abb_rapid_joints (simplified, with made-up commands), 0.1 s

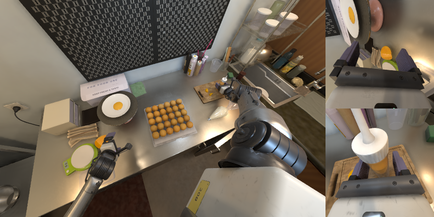R joints 13 66 -112 30 -57 -53 36, 202 -893 901, 73 -61 -30, -64 -77 0, 60. L joints 48 31 -79 111 20 -54 136, 496 9 1020, 57 -48 -67, -52 43 -74, 94. Torso joints 509. Base. Head -52 61. Camera 201 -52 1641, 30 -39 -87, -79 -61 0
T_ROB_R: MoveAbsJ [13.3,66.5,-111.5,30.3,-56.6,-52.9,35.9], v10, fine, tool0;
T_ROB_R: g_MoveTo 60.1;
T_ROB_L: MoveAbsJ [47.9,31.1,-78.7,111.1,20.4,-54.0,136.4], v10, fine, tool0;
T_ROB_L: g_MoveTo 94.0;
Set_torso [509.4];
Set_base [0.0,0.0,0.0];
Set_head [-52.1,60.6];

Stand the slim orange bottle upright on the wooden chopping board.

T_ROB_R: MoveAbsJ [13.6,71.0,-110.7,40.4,-55.2,-56.6,30.4], v500, fine, tool0;
T_ROB_R: g_MoveTo 71.1;
Set_base [0.0,0.1,0.0];
Set_head [-52.0,60.6];
